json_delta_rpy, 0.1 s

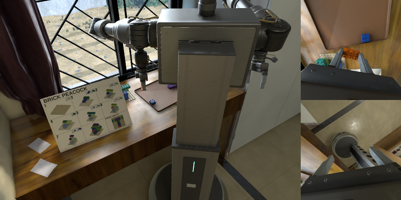R 251 -313 217, -35 1 -94, -87 -37 33, 110. L 319 328 113, 0 0 -100, -94 -35 0, 47. Base. Camera -810 65 924, 77 15 -63, 15 -99 -5

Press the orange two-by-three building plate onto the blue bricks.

{"left": {"position": {"x": -3.6, "y": 22.6, "z": 1.2}, "rotation": {"roll": -0.1, "pitch": 0.1, "yaw": 3.0}, "grip": 0.33}}
